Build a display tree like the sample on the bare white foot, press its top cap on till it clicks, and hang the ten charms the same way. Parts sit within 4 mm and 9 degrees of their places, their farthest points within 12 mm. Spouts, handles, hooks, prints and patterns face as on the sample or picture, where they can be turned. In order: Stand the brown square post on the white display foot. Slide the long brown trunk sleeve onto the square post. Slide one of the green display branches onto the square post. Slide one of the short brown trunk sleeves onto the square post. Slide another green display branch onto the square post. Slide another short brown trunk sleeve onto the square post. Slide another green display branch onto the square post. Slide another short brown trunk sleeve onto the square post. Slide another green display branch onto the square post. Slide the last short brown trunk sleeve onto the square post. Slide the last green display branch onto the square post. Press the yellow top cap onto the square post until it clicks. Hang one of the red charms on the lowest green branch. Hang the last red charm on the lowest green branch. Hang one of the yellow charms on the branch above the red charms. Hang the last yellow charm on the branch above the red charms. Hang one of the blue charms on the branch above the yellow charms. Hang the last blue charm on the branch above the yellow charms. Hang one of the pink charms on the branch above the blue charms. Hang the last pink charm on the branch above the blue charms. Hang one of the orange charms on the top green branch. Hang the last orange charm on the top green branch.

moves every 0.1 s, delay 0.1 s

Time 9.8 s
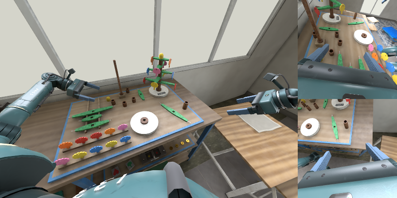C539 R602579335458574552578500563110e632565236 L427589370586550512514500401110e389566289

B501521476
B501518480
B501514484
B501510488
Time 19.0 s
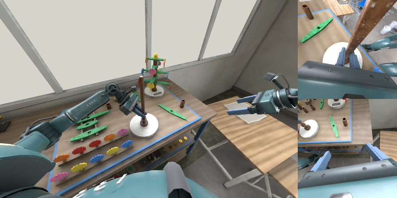C539 R602579335458574552578500563110e632565236 L499604339574563477470500405013e408581298

L500506500
L500511500
L500515500
L500517499
L500518499
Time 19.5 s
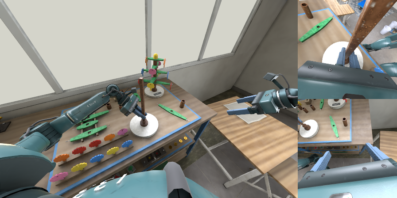C539 R602579335458574552578500563110e632565236 L499606339574563477470501405013e408582298

L500516500
L500512500
hold
hold
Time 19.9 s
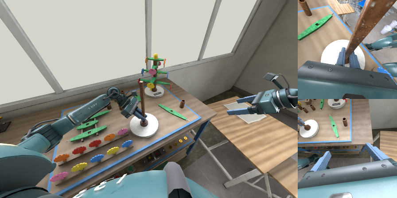C539 R602579335458574552578500563110e632565236 L499610340574563477470501405013e409583297

R496504506500501500500 L500507499
R491509512501501501500 L500504499
R483515520502502502500 L500502500
R479518525503503502486 L500501500500500501517
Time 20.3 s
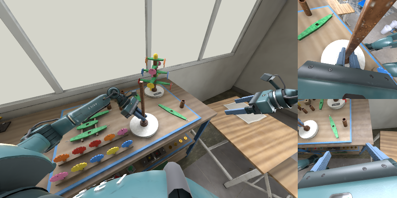C539 R600581337458574553579500562110e631567238 L499609339574563477470501405013e408583297

R477519527503503502500
R478519526503503502472 L499499500
R479518525503503502500 L495494501
R480518524503503502460 L489490503
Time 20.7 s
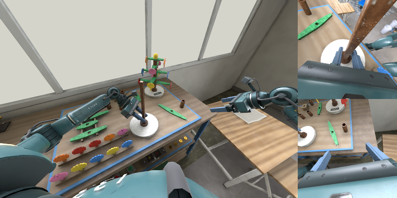C539 R591588347458571557581500559110e626573245 L499610339574564477470500405030e408582297

R480518524503504502460 L482484506
R480519523503504502460 L476480507
R480518523503503501460 L470480510500499501500
R480517523503503501460 L466482511500497502500
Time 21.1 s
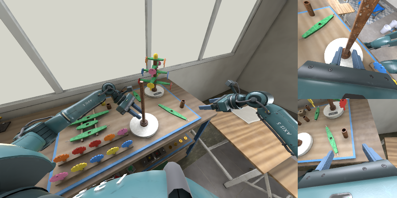C539 R582596357459567562584500555085e620579252 L493604341574564477470500405030e405579296

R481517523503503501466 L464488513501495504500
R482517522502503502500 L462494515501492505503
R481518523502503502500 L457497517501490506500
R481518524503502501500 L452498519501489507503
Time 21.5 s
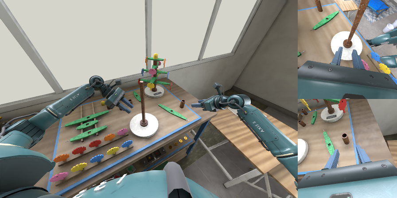C539 R574603367460564566586500551049e613583258 L478598347572568483477500403033e398573294

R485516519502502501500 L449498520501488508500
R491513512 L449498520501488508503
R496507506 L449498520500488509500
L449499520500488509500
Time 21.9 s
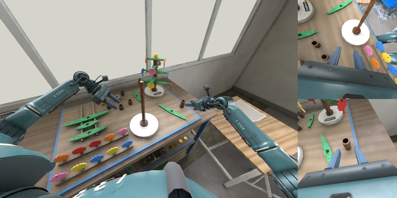C539 R568610375461562568587500549042e606586264 L457597355566575496493500400039e390566290

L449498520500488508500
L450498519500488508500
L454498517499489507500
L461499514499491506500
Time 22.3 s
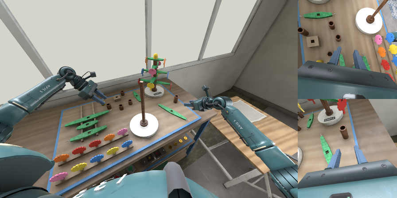C539 R568610375461562568587500549042e605586264 L436597363556582506511500401039e387561288

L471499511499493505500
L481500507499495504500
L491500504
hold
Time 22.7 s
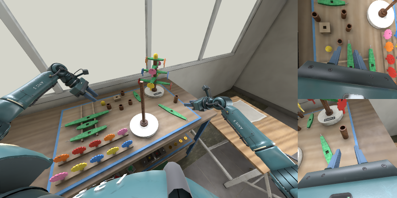C539 R568610375461562568587500549042e605586264 L423596368549586511521500402039e386559289

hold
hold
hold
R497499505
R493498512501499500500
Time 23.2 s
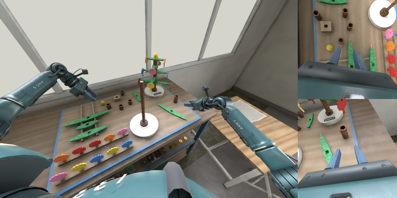C539 R568610375461562568587500549042e605586264 L422596369549587511522500402039e386559289

R487496520
R485495524500498500500
R485496522
R489498518
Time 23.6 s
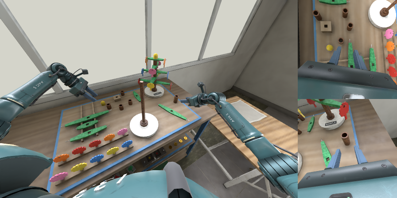C539 R563609383460561568586500551042e600584271 L422596369549587511522500402039e386559289

R492503513
R494506510
R497506505
R499502502
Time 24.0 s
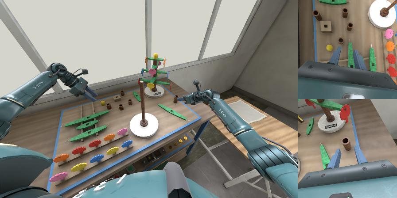C539 R559610389460562568586500551042e595582277 L422596369549587511522500402039e386559289

hold
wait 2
R497500504
R494501509
R490506513
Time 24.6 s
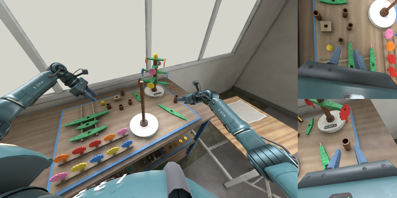C539 R559611389460562568586500551042e594582278 L422596369549587511522500402039e386559289

R490512514
R491514514
R493515512
R495513509
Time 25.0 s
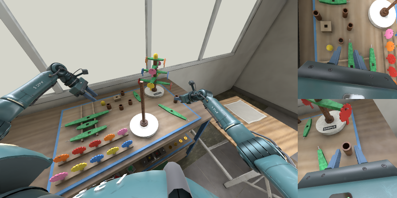C539 R555614395460562568586500551042e587580283 L422596369549587511522500402039e386559289

R497508507
R498504504
hold
hold
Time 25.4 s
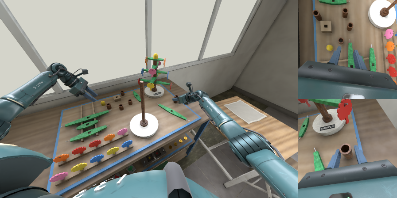C539 R554618398460562568586500551042e582578286 L422596369549587511522500402039e386559289

R500500499500500500460
R501500499500500500460
R500500500500500500461
hold
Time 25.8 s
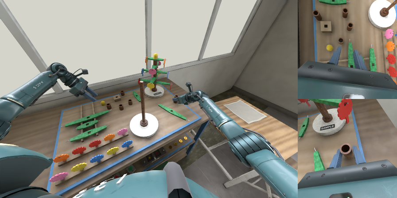C539 R553618398460562568586500551030e582578285 L422596369549587511522500402039e386559289

hold
hold
R500493500
R500484499500499500500
R497473495500498500500
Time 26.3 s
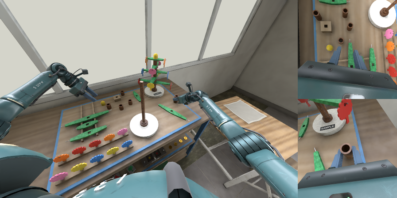C539 R553618398460562568586500551028e583578285 L422596369549587511522500402039e386559289

R493466489500496500500
R487462480500493500500
R482462473500490500500e517503490
R479463468500489500500
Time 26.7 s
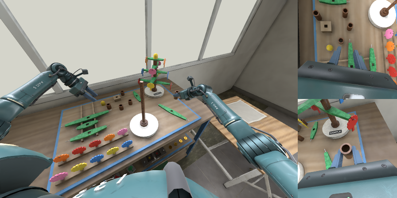C539 R551604393456561566583500556028e589577283 L422596369549587511522500402039e386559289

R478462467500489500500
R477462466499488500500
R477462466499488500500
R478462466500488501500
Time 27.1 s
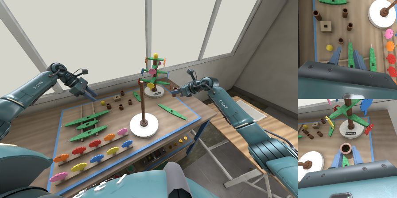C539 R542589380447562558573499568028e595577280 L422596369549587511522500402039e386559289

R478461466500488501500
R478461467500488500500
R477461467500488500500
R477462466499488500500
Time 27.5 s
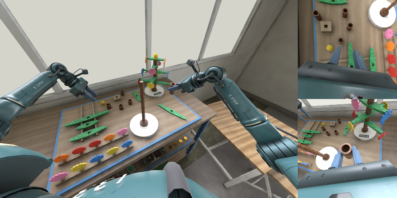C539 R533573366438562549561499579028e599574280 L422596369549587511522500402039e386559289

R478462466499488500500
R478461467500488501500
R478462467500488501500e493487510
R479463467500489500500
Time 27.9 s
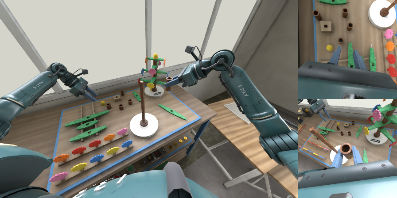C539 R523557352431562537547500588028e599568283 L422596369549587511522500402039e386559289

R480464468500489500500
R481469473500491500500
R482477481500493500500
R483487490500495500500
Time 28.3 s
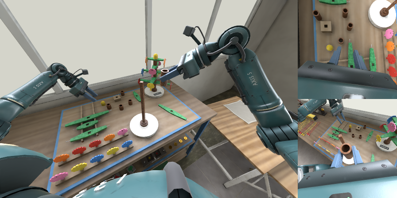C539 R515543339426562527533500594028e596561287 L422596369549587511522500402039e386559289

R486495497
R491499501
R497500501
hold
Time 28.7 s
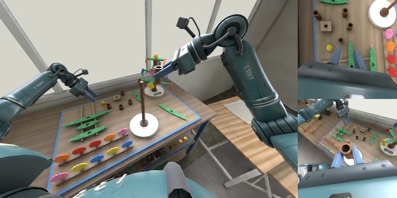C539 R509539336425562523529500596028e592559290 L422596369549587511522500402039e386559289

hold
hold
R493500503
R485500505
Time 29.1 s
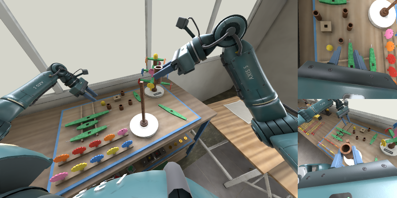C539 R509539336425562523529500596028e592559290 L422596369549587511522500402039e386559289

R477500507
R474500508
R474500509
R476501508
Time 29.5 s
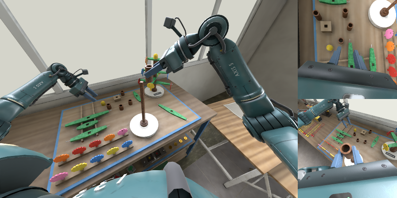C539 R500539339425562523529500596028e587557293 L422596369549587511522500402039e386559289

R483504506
R490508503
R496510501
R499511500
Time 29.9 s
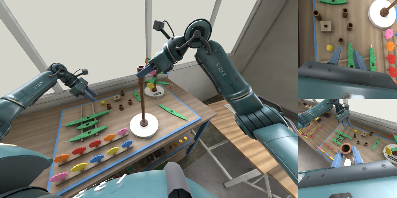C539 R493542341425562523529500596028e582556295 L422596369549587511522500402039e386559289

R501515500e501514496
R501522500
R501533500
R501542500
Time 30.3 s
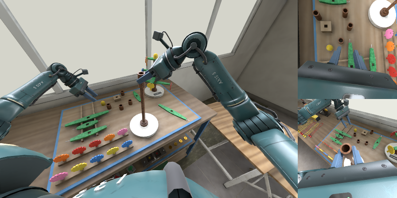C539 R493549342425562523529500596028e582561293 L422596369549587511522500402039e386559289

R501548499
R501550499
R500551500
R500552500
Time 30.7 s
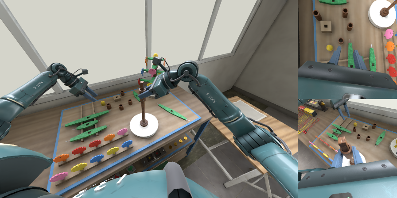C539 R494569341425562523529500596028e585572288 L422596369549587511522500402039e386559289

R500552500
R500552500e500526481
R500551500e498525482
R500548499
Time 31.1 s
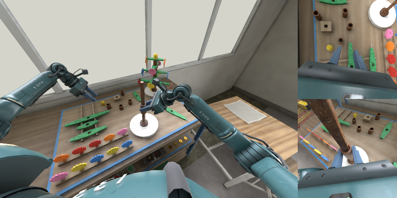C539 R494591342425562524530500596028e586583281 L422596369549587511522500402039e386559289

R500541499
R500532499
R500521499499499500500
R500513499
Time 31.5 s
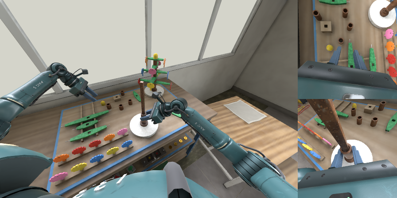C539 R494606342425561524530499595028e585590275 L422596369549587511522500402039e386559289

R500507499
hold
hold
R500501499499500500514 L495497502501499498500
R501500498 L489492504501497495500
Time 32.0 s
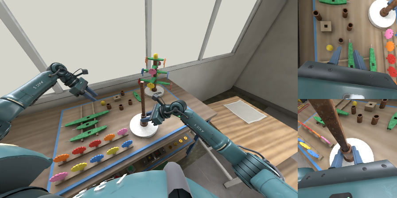C539 R494608342424561524529499596028e585591274 L422596369549587511522500402039e386559289

R505497497 L483484508502494491500
R511492495 L481478513503492489503
R521484493499500499500 L482476516505490488500
R526479493 L484481516505489487500
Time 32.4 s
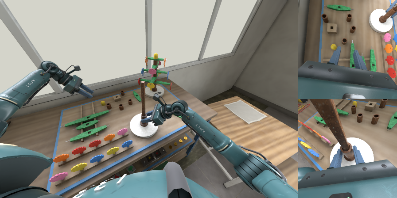C539 R496607341424561524529500596038e587591273 L416590372557580517529500404042e386558288

R531480492499501499500 L483493515505488487500
R534484491 L482504513506488487500
R536490492499503499500 L482512510507487487500
R538496493499504498500 L481517508508487487503
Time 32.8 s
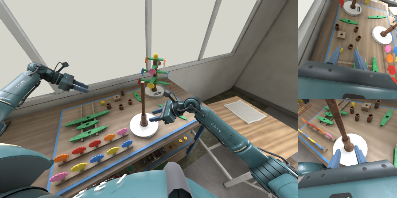C539 R508599337425562524531500595042e597588270 L409586378567567533544500410042e385559287

R543500492499505498500 L482520503507489489500
R548502492499506498500 L484523495505491492500
R551503491499506497500 L489527481
R551502491499506497500e526492470 L493530468500499501500
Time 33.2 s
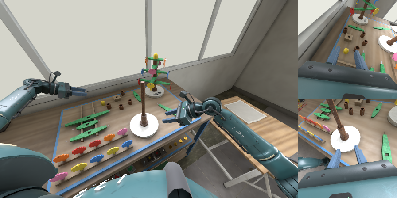C539 R526599334429564529537500593042e609586261 L402594379569552549558500419045e382563279

R547502492499506498500 L498527461498503505500
R542502493499505498500 L502523460496506507500
R539502494499505498500 L504520462494508508500
R539501494499505498500 L505518466494507508500
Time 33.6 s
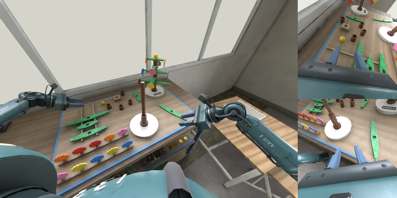C539 R546600331434567534545500589042e619583249 L401606365568556547556501417045e376558267

R539501493499505498500 L506515470495507507500e494481488
R539502493499504498500 L507515478496506505500e498497491
R538502493498504498500 L506515487498504503500
R532502495498504498500 L505512495499501502500
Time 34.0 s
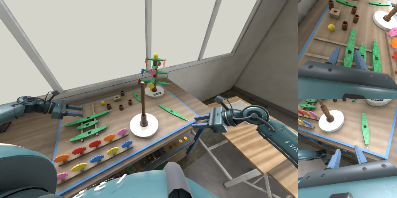C539 R562601328438569537551500586042e625578240 L403612353566566536548500412045e373551262

R523501496499503499500
R513501498
hold
hold
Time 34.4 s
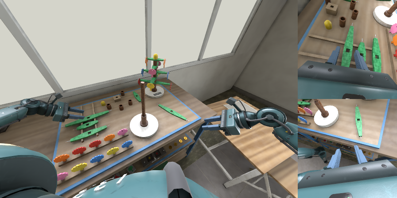C539 R572601326440570539555500584042e628574234 L404615351565567535547501412045e373552262

R500500500
hold
hold
L503506499500501500500
L506512499499501500500
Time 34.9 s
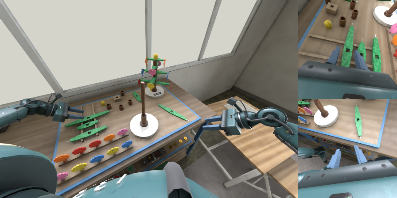C539 R573601326440570539555500584042e629574234 L404615351565567535547500412045e373552262

L509518500
L510520502
L509518503
L506512503
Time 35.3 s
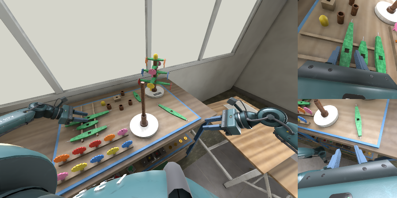C539 R573601326441570539555500584042e629574234 L408623352566567534546500411045e375557263

L503506502
hold
hold
L500500500500500500460
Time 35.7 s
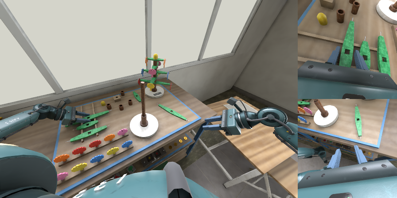C539 R573601326440570539555500584042e629574234 L409625352566567534546500411045e376560264

L500500500500500500460
L500500500500500500460
hold
hold
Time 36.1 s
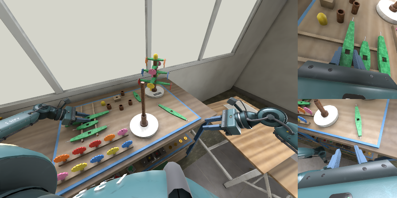C539 R573601326440570539555500584042e629574234 L409625352566567534546500411034e376560264

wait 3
L501492500
L502484501500501499500
L504478505501504498500
L508479508502506496500
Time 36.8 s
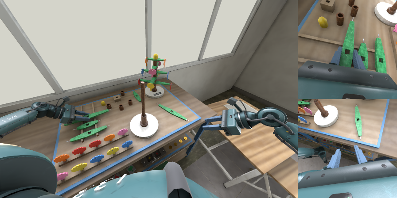C539 R573601326440570539555500584042e629574234 L410621353567567533545499411034e375558264

L513482512503509494500
L519486513504511492500
L527481513503513493500
L534473509502513494500
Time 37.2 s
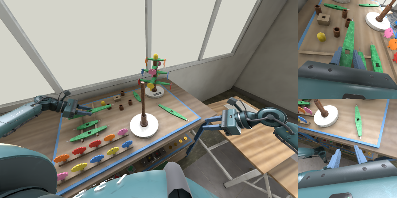C539 R573601326441570539555500584042e629574234 L416614358576559526533500406034e378564269

L539465505501512497500
L541462501501511498500
L540460499500510500500
L540460498500510500500
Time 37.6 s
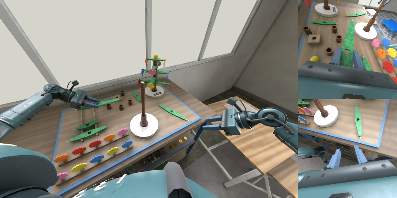C539 R573601326441570539555500584042e629574234 L432599359582556514516500401034e382566276

L540460498500509500500
L541461497500509500500
L541462497500510501500
L541463496500510502500
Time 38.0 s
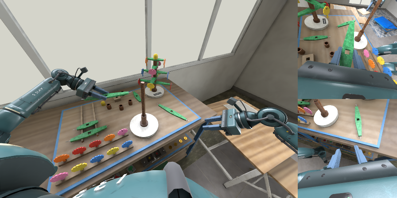C539 R573601326441570539555500584042e629574234 L449583358583556502503500400034e386565284

L541462496500510502500
L542463495500510503500
L542464495500509503500
L542464495501509504500
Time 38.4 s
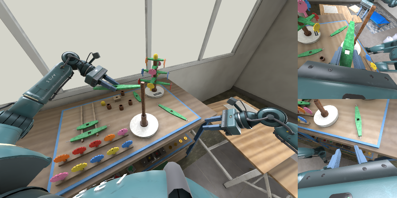C539 R573601326441570539555500584042e629574234 L466567357580560490488500401034e394564296

L541464495501509504500
L541465495501509504500
L537470494501508504500
L531475493501506503500
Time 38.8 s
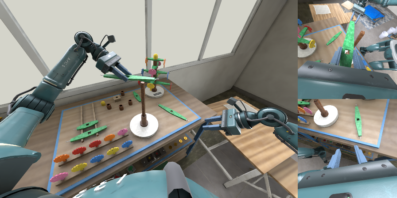C539 R573601326441570539555500584042e629574234 L483553355574565481476500403034e407558309

L522485491501504502500
L514495490
L507500493
L502500497
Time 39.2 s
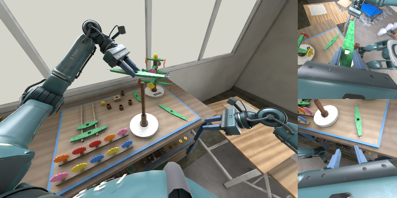C539 R573601326440570539555500584042e629574234 L492548351571567479471500404034e415554315

hold
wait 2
L503500495
L507501489
L511501483
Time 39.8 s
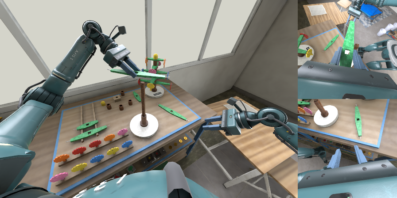C539 R573601326440570539555500584042e629574234 L492548350571567479471500404034e414554314

L512501480500501501500
L512501480
L511502482
L507506489
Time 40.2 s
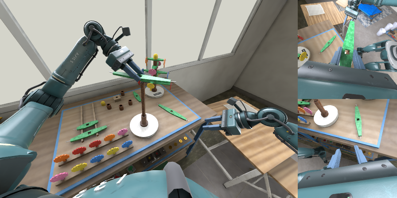C539 R573601326440570539555500584042e629574234 L497548342570568478470500405034e414556314

L503509495
L501510499
L500507500
L500504500
